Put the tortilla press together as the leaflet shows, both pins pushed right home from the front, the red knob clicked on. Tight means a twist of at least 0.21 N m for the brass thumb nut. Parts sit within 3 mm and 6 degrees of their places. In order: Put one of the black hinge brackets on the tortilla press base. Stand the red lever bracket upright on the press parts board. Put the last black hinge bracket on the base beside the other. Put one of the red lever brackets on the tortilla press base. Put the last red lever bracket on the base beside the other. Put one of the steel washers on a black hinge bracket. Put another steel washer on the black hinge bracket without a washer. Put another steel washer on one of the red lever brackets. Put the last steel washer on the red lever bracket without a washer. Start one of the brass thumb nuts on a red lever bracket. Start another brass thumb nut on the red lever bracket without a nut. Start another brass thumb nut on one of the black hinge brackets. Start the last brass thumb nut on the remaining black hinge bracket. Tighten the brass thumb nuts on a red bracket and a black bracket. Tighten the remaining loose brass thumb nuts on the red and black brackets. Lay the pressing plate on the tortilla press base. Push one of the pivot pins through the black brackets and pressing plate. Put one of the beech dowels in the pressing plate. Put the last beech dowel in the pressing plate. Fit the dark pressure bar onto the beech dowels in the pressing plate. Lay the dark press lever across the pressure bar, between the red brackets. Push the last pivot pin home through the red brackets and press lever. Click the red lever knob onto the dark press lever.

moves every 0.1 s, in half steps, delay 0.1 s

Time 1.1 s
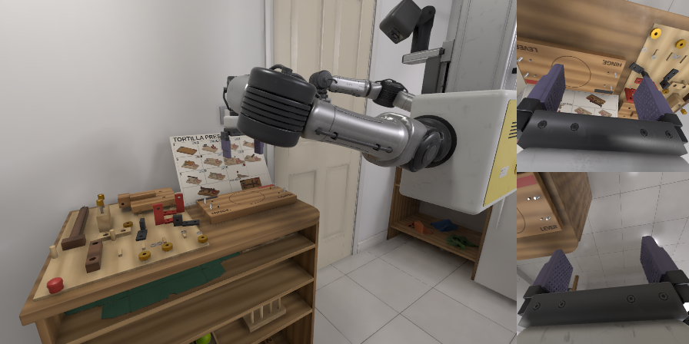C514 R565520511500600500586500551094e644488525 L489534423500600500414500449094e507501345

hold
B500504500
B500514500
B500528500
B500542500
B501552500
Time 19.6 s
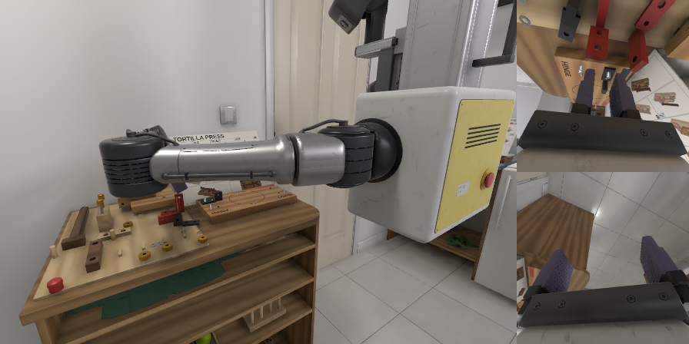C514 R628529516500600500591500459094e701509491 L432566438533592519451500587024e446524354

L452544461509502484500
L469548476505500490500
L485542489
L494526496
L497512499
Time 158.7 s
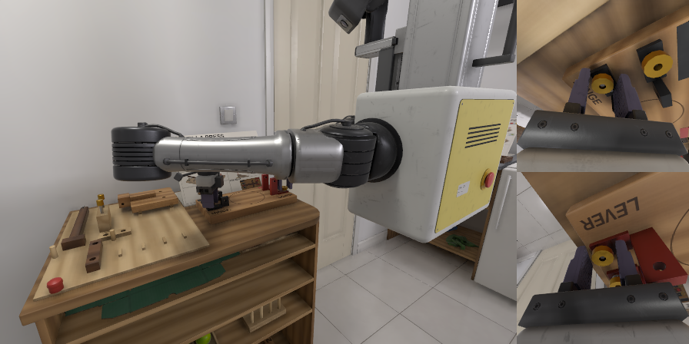C514 R525581481500600500408500461035e602524507 L457581442500600501505499600035e446520362

R500500500500404500500e500494500 L500500500500388500500
R500500500500404500500 L500498500500388500500
R500500500500404500500 L500500500500388500500
R500500500500404500500 L500502500500388500500
R500500500500404500500 L500500500500388500500
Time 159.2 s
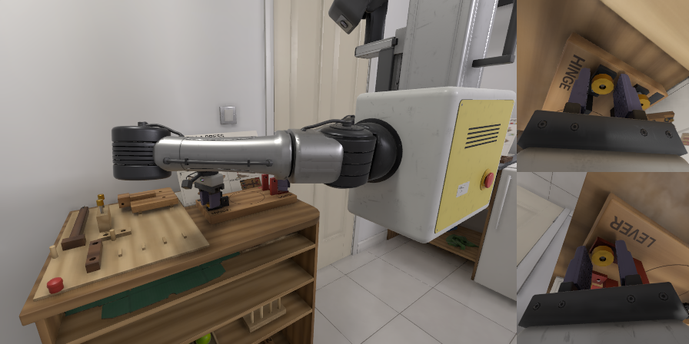C514 R525581481500600500465500406035e602523507 L457581442500600500422499563035e446520362

R500500500498404501500 L500500500499388498500e500498500
R500500500498404501500 L500500500500388500500
R500500500500406500500 L500498500500388500500
R500500500500406500500 L500500500500388500500e500500500
R500500500500404500500 L500500500500388500500
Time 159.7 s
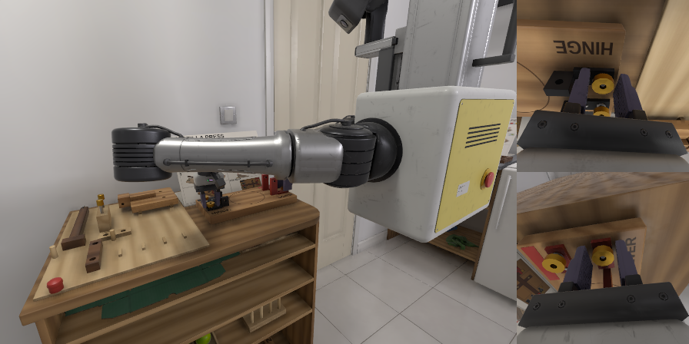C514 R525581481500600500560500420035e602524507 L457581441500600500412500453035e446521362

R500500500500404500500 L500500500500388500500e501494502
R500500500500404500500 L500500500500388500500
R500500500500406500500 L500498500500390500500
R501500502500406500500 L500500500500390500500
R500500500500404500500 L500502500500388500500e500498500
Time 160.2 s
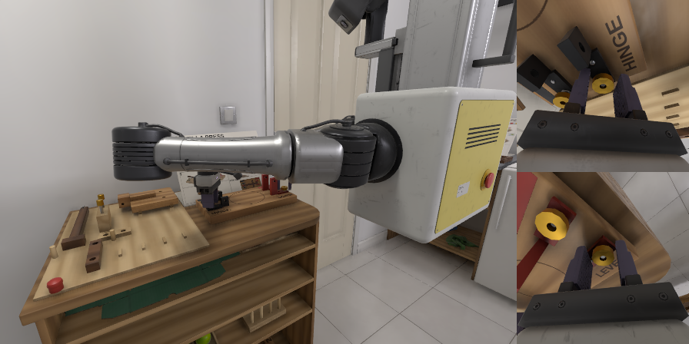C514 R525581481500600500600500497035e602524507 L457581442500600500497500400035e446520362

R500500500500404500500 L500502500500388500500
R500500500500410500465 L500500500500396500465
R500502500500442500500 L500500500500432500500
R500500500500476500500 L500498500500472500500
hold
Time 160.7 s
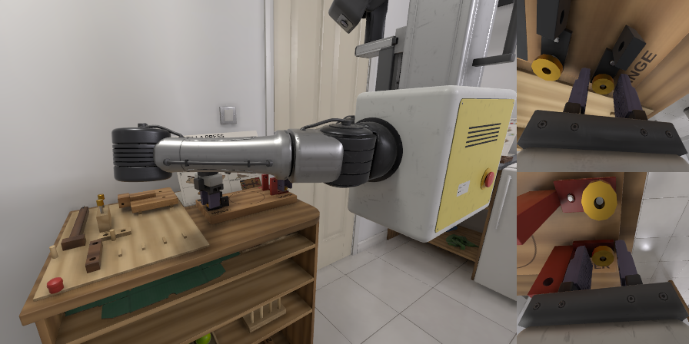C514 R525581481500600500578500563035e602524507 L457581442500600500571500430030e446521362

hold
hold
hold
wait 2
R500500500500548500500 L500500500500548500500
R500500500500596500500e500494500 L500500500500598500500e501496502
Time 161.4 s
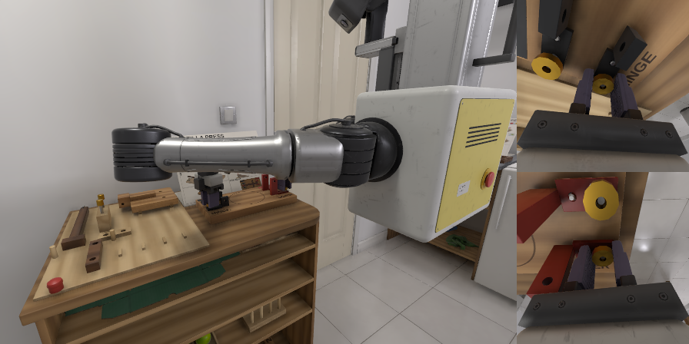C514 R525581481500600500580500560027e602524507 L457581442500600500569499427027e446521362

R500500500500612500500 L500500500500614500500
R500500500500612500500 L500500500500616500500
R500500500500612500500 L500500500500618500500e500498500
R500500500500614500500 L500500500500618500500
R500498500500614500500 L500500500500616500500
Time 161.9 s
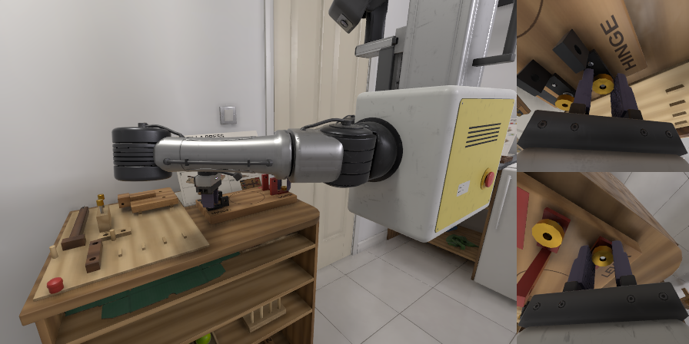C514 R525581481500600500596500471027e602523507 L457581441500600499479499402027e446521362

R500498500500614500500e501502502 L500500500500616500500e500498500
R500498500500614500500 L500500500500616500500
R500498500500614500500 L500500500500618500500
R500498500500614500500 L500500500499618498500e501496502
R500498500500614500500e498494501 L500500500499616498500
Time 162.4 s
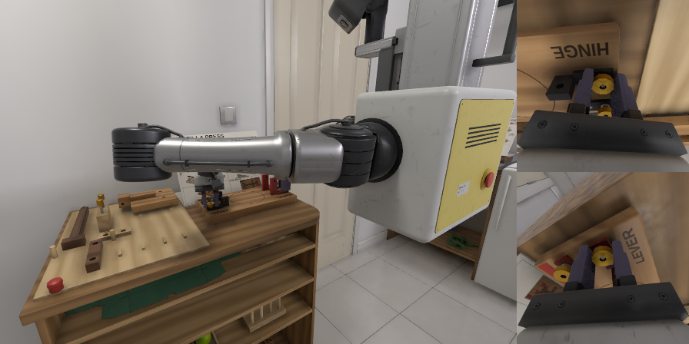C514 R525581481500600500509500400027e602524507 L457581441499600500401499485027e446521362

R500498500500614500500 L500500500500616500500
R500498500500614500500 L500500500500616500500
R500498500500614500500 L500500500499616498500
R500498500500614500500 L500500500499618498500e500500500
R500498500500614500500 L500500500500618500500
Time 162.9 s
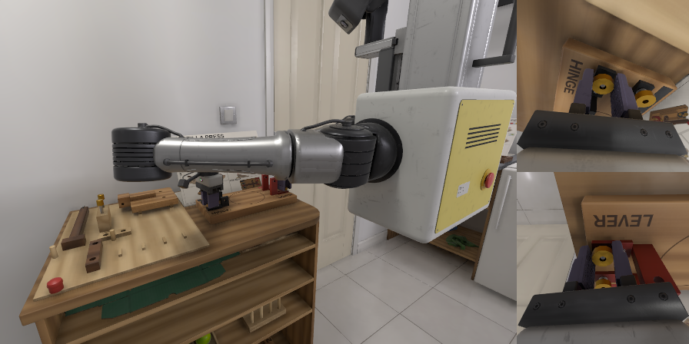C514 R525581481500600500417500444027e602524507 L457581441500600500441500581027e446521362

R500498500500614500500 L500500500500616500500
R500498500500614500500 L500500500500616500500e501496502
R500498500500606500500 L500500500500610500500
R498498501500568500500 L500500500500572500500
hold
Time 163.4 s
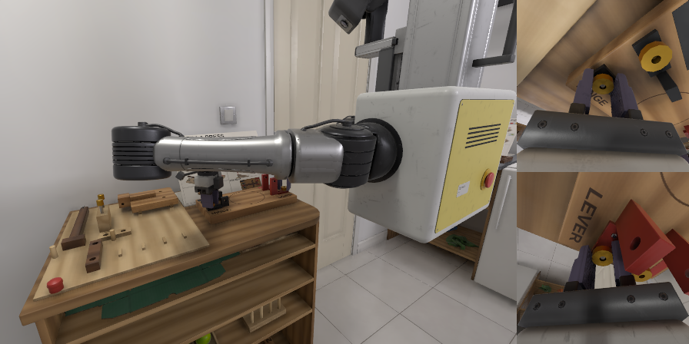C514 R525581481499600500408499539025e602524508 L457581442500600500539500592026e446520362

hold
R500498500500502500500 L498500501500500500500
hold
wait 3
R500498500500512500500 L498500501500518500500
R500498500500522500500 L498500501500538500500
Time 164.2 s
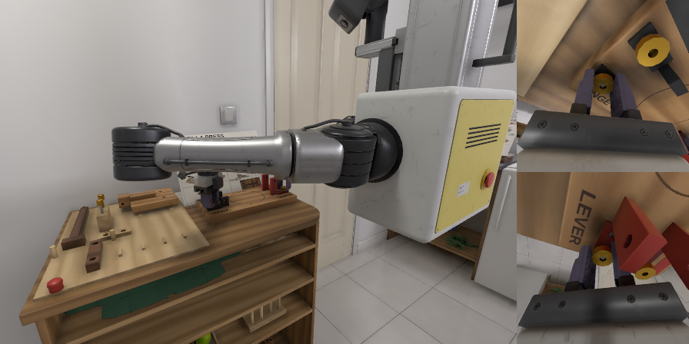C514 R525581481500600500410500544025e602524507 L457581441500600500545500589025e446520362

R500498500500526500500e498492501 L500500500500546500500
R500498500500526500500 L500500500500546500500
R500498500500518500500 L500500500500530500500
L500500500500514500500
hold
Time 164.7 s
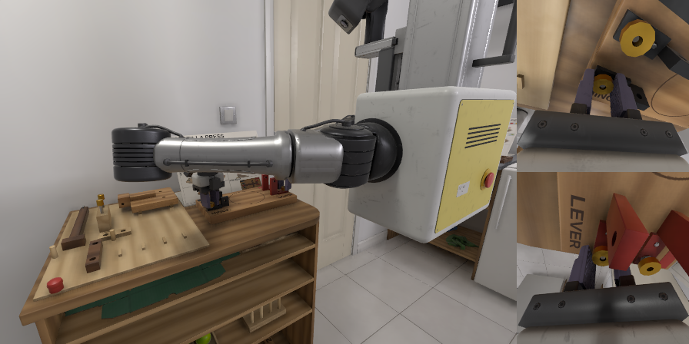C514 R525581481500600500419500558025e602523507 L457581442500600500570500572025e446521362

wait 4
R500496500
hold
hold
R500496500500502500510 L502500499500504500510
hold
hold
hold
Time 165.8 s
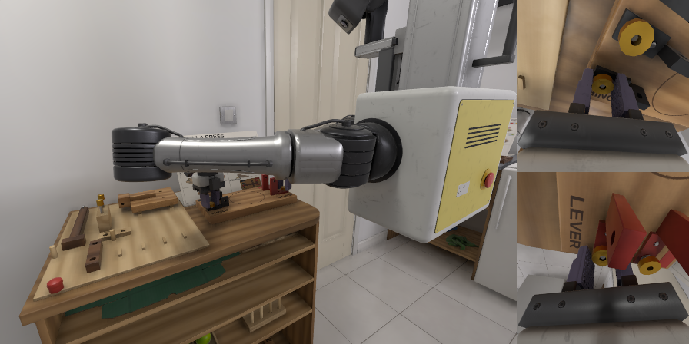C514 R525580481499600500419499559033e602523507 L457581442500600500571500570032e446521362

hold
R500502500
R500488500 L500488500
R500460500 L500464500
R500436500500496500500 L499456503500484500500e500480496
R499420503500490500500 L496466506500456500500e501478504
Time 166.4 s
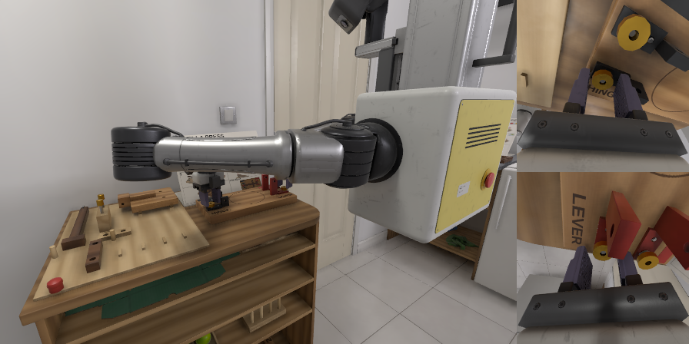C514 R525577481500600500420500559035e602521508 L457578441500600500572500570035e446520361

R499430503500468500500 L494478507500430500500
R500456500499436498500 L497486508500416500500
R500476500499414498500 L497492508500410500500
R498484501500410500500 L495496509498410501500
R497486503500410500500 L495496509498410501500e500492506
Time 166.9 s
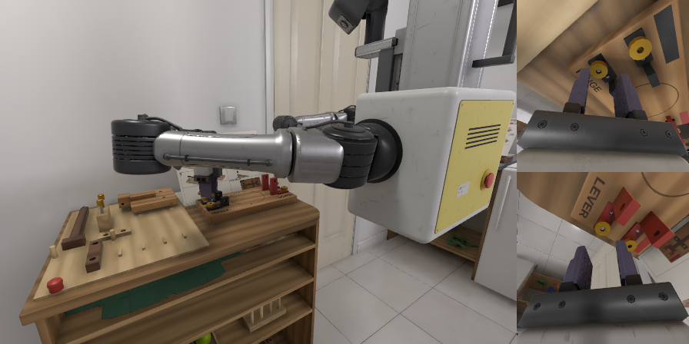C514 R525562481500600500402500520035e603514507 L456572443500600501516499599035e446517362

R496488506500408500500 L495496509500408500500
R496490506500408500500 L494496507500410500500
R497492508500408500500 L496498506500410500500
R495494510500408500500 L497498508500408500500e500496506
R494498511500408500500 L497498508500408500500
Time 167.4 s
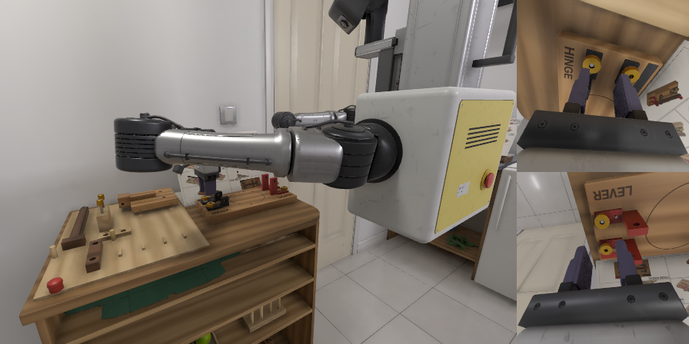C514 R524558483500600500421500439035e602514507 L455571445500600500436500577035e446516364

R494500511500408500500 L495498509500410500500
R495502509498410501500 L494498507500410500500e501496508
R495504509498410501500 L496498506500408500500e502490510
R495504510500408500500 L497498508500408500500
R495506510501408502500 L497498508500410500500
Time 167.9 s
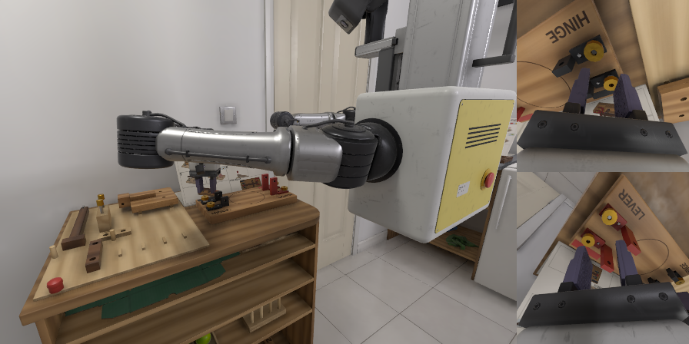C514 R523558485500600499486499401035e601516507 L454570447500600500401500510035e446515366

R495506509501408502500 L497500508500410500500
R495508509500410500500 L497500508500410500500
R495506509500410500500 L494500507500408500500e501494508
R495506509500408500500 L494498507500408500500e502490510
R495506509500408500500 L495498509500408500500
